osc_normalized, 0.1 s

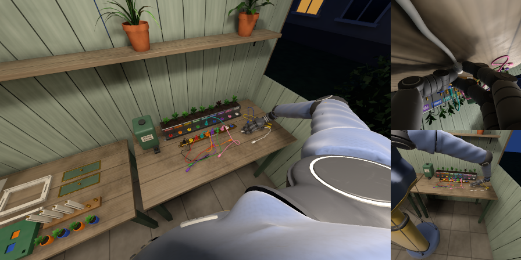R 664 -739 863, 22 79 -58, -81 48 35, 0, tips 0 -8 172, 15 19 178, -15 2 172. Base. Camera 127 -41 1736, 61 -26 -75, -40 -92 0

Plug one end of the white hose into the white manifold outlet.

[-0.004, 0.001, 0.011, 0.000, 0.000, 0.000, 1.00, 0.000, 0.000, 0.000, 0.000, -0.014, -0.009, 0.000, 0.000, 0.000, 0.000, 0.000, 0.000]
